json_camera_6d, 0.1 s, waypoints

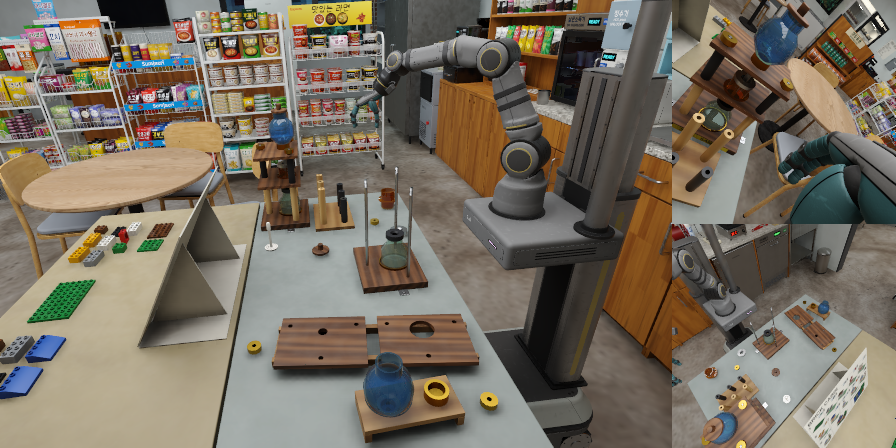R 101 -337 1329, 5 89 46, -95 -10 30, 62, tips 13 2 105, 18 77 106, 3 77 105. Base. Camera 615, -5 -89 -46
{"arm": {"position": [0.101, -0.337, 1.329], "rotation": [-0.318, 0.452, -0.833, -0.947, -0.105, 0.305], "gripper": 0.062, "thumb": [0.013, 0.002, 0.105], "index": [0.018, 0.077, 0.106], "middle": [0.003, 0.077, 0.105]}, "base": [0.000, 0.000, 0.000]}

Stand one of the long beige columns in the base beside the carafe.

{"arm": {"position": [0.086, -0.317, 1.321], "rotation": [-0.319, 0.446, -0.836, -0.946, -0.100, 0.307], "gripper": 0.051, "thumb": [0.013, 0.010, 0.105], "index": [0.018, 0.070, 0.106], "middle": [0.003, 0.068, 0.105]}, "base": [0.000, 0.000, 0.000]}
